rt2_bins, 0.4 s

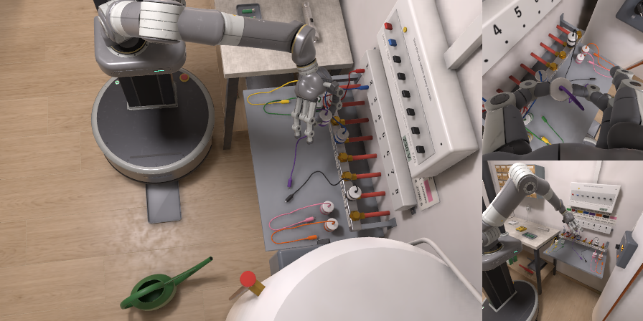R 419 599 276, 59 35 -73, 54 -84 3, 32, tips 0 -32 158, 30 95 177, 0 24 159, -30 94 176. Base. Camera 955 190 1597, -30 9 -95, 11 99 6

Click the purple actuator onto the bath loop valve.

0 93 106 140 128 129 130 226 128 128 128 128 128 128 128 128 128 128 128 128 128 128 128
